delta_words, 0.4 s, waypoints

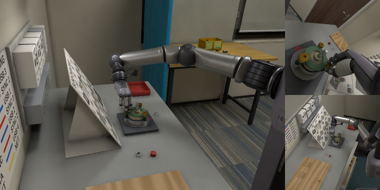R -49 472 844, 4 99 -12, 31 -13 -94, 9, tips 15 29 104, 21 51 106, 4 50 105, -8 35 48. Base. Camera 546, 2 43 90, 100 -4 0

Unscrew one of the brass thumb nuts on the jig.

R right 1 near 1 ccw 7 close 9t499514495i497489496m500493497r500500500 B500500500
